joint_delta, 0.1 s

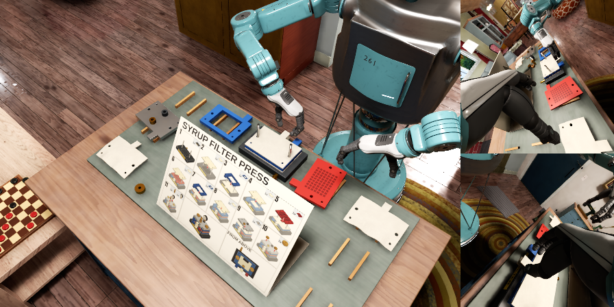R joints 77 43 -60 104 95 -74 -41, 491 -120 97, 7 1 -100, -7 100 0, 34, tips 15 22 124, 21 71 125, 4 72 125. L joints 113 46 -89 89 117 -67 -33, 559 162 213, 0 0 -100, -28 96 0, 96, tips 15 16 121, 21 -110 122, 4 -109 123. Torso joints 203. Base. Camera 1196 301 1012, -44 -42 -79, -66 75 -3

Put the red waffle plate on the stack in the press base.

R500500500500500500500536t500474499i500529497m500518499 Lt499500500m500500500 B500500500
